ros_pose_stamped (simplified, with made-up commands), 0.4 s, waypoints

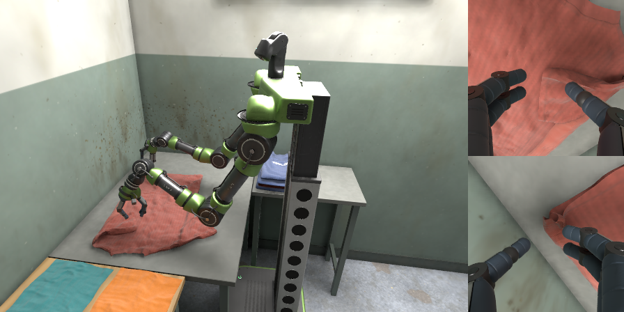R 775 -354 921, 44 -1 -90, -79 47 -39, 38, tips 0 -27 145, 12 27 146, -12 28 146. L 617 157 936, 0 0 -100, 85 52 0, 46, tips 0 32 145, 12 -31 146, -12 -31 146. Base. Camera 65 1120 1760, 10 -88 -46, -99 -12 2
right_pose: {position: {x: 0.7745, y: -0.3544, z: 0.9215}, orientation: {x: -0.501, y: 0.835, z: -0.120, w: 0.193}}
right_gripper: {position: 0.0379}
right_thumb: {thumb_x: 0.0000, thumb_y: -0.0273, thumb_z: 0.1447}
right_index: {index_x: 0.0115, index_y: 0.0275, index_z: 0.1460}
right_middle: {middle_x: -0.0115, middle_y: 0.0278, middle_z: 0.1461}
left_pose: {position: {x: 0.6174, y: 0.1568, z: 0.9356}, orientation: {x: -0.488, y: -0.873, z: -0.001, w: 0.002}}
left_gripper: {position: 0.0456}
left_thumb: {thumb_x: 0.0000, thumb_y: 0.0316, thumb_z: 0.1452}
left_index: {index_x: 0.0115, index_y: -0.0310, index_z: 0.1463}
left_middle: {middle_x: -0.0115, middle_y: -0.0312, middle_z: 0.1461}
base: {forward: 0.0000, left: 0.0000, turn_left: 0.000}

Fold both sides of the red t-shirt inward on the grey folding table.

right_pose: {position: {x: 0.7926, y: -0.3528, z: 0.9157}, orientation: {x: -0.323, y: 0.914, z: -0.084, w: 0.230}}
right_gripper: {position: 0.0401}
right_thumb: {thumb_x: 0.0000, thumb_y: -0.0293, thumb_z: 0.1457}
right_index: {index_x: 0.0115, index_y: 0.0285, index_z: 0.1470}
right_middle: {middle_x: -0.0115, middle_y: 0.0278, middle_z: 0.1470}
left_pose: {position: {x: 0.6345, y: 0.1534, z: 0.9241}, orientation: {x: -0.256, y: -0.967, z: -0.001, w: 0.002}}
left_gripper: {position: 0.0454}
left_thumb: {thumb_x: 0.0000, thumb_y: 0.0319, thumb_z: 0.1452}
left_index: {index_x: 0.0115, index_y: -0.0310, index_z: 0.1462}
base: {forward: 0.0002, left: 0.0000, turn_left: 0.000}
